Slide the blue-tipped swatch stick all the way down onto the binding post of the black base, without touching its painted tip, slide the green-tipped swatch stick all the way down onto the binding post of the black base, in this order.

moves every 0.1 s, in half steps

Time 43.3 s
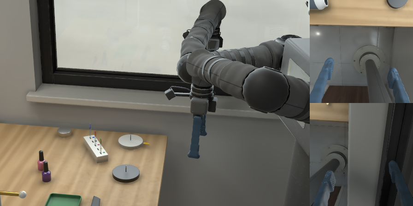C526 R560690713500600500487500599124e537651637 L540692584500600500524500597124e566610506

R500500500500500500460
R478502497504498498460
R445506489510494495460
R407512482514488493500
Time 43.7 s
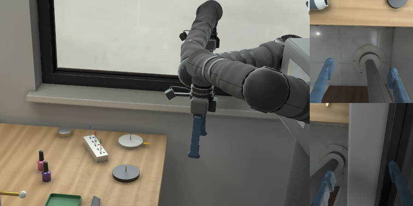C526 R555690712502600503485497599122e538653635 L541692584500600500524500597124e566610506

R381514479519486491500
R365516478516484493460
R359516479516484493460
R355518479514484495460
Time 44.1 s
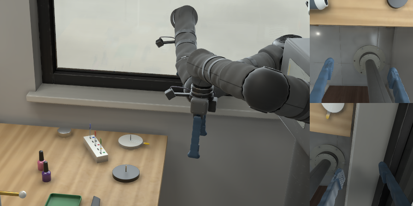C526 R534693709507599513476489596070e543665627 L541692584500600500524500597124e566610506

R355520481512484497460
R355522481508484500472
R355524481504484504500
R357530479500484508500
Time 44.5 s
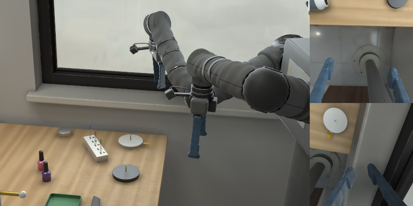C526 R511696705507598519468484593030e544673630 L541692584500600500524500597124e566610506

R357536473497486512500
R362544470493486518500e493538552
R364550464489488521500e497540554
R368558458484488527500e499542552
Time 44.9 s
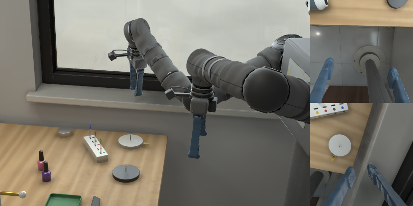C526 R488704700498599515462485591030e543678638 L541692584500600500524500597124e566610506

R373564452480488533500e505552554
R381570449476490537500e515566557
R391572447471492542500e523572553
R405570450469492544500e528572540
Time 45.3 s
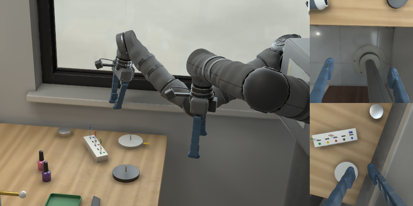C526 R469715691480598502460490591030e544687647 L540692584500600500524500597124e566610506

R419564453467494546500e533566524
R430556460467494546500e532556506
R442552468469496546500
R453546475469498546500
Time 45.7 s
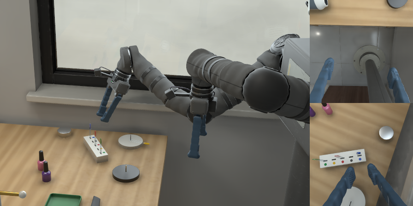C526 R458725684458589484458497591030e548696650 L541692584500600500524500597124e566610506

R463540482471498546500
R475528490476500539500
hold
R494504500
